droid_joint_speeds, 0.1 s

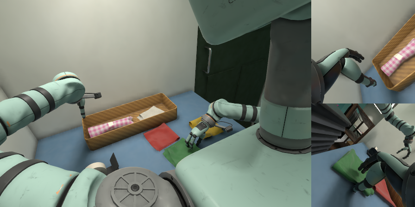R joints 31 50 -36 115 115 -65 -38, 371 -78 807, -3 37 -93, -8 93 37, 37, tips 5 -2 104, 18 47 105, 3 48 105. L joints 94 81 -80 105 78 -67 76, 611 302 1002, 17 9 -98, -99 0 -17, 68, tips 13 1 105, 18 -80 105, 3 -80 105. Torso joints 197. Base. Camera -21 227 1370, 77 -31 -56, -42 -91 -8

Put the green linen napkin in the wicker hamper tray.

[0.17, 0.04, -0.17, 0.08, -0.27, -0.04, 0.36, 0.51, 0.000, 0.000, 0.000, 0.000, 0.000, 0.000, 0.000, 0.000, 0.000, 0.00, 0.00, 0.00, 0.00, 0.00, 0.00, 0.00, 0.15, 0.000, 0.000, 0.000, 0.000, 0.000, 0.000, 0.000, 0.000, 0.000, 0.000, 0.000, 0.000, 0.00]
